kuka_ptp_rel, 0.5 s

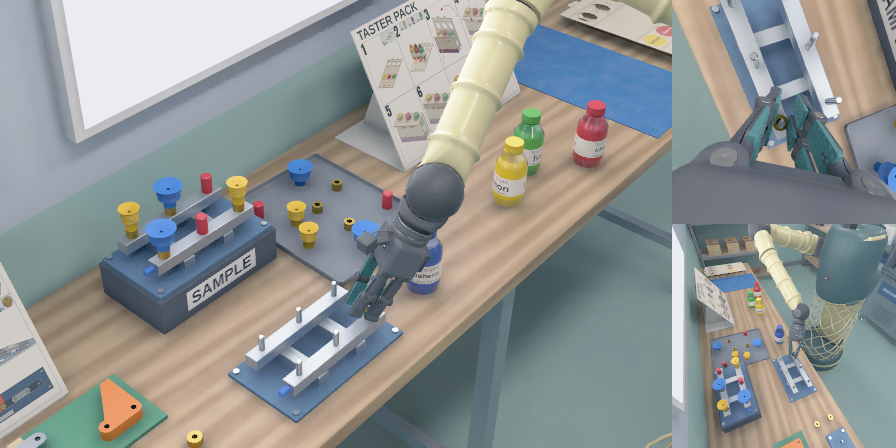R joints 111 5 57 102 77 44 69, 716 229 883, 37 26 -89, 58 -81 1, 19. Torso joints 624. Camera 267 1372 1996, 32 -72 -61, -92 -40 0

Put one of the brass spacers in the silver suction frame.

PTP_REL {A1 -0.08, A2 -0.01, A3 -0.08, A4 0.00, A5 -0.20, A6 -0.10, A7 0.13}
GRIP(34.8)
